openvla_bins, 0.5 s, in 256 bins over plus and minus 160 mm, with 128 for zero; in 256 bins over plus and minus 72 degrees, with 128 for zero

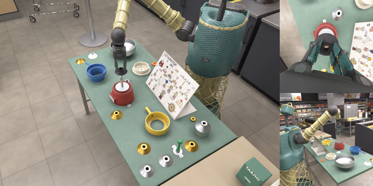R -126 -171 1442, 0 71 70, 99 -7 7, 35. Base. Camera 1192, 0 -70 -71

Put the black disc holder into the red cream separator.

128 132 133 128 128 128 63 128 128 128
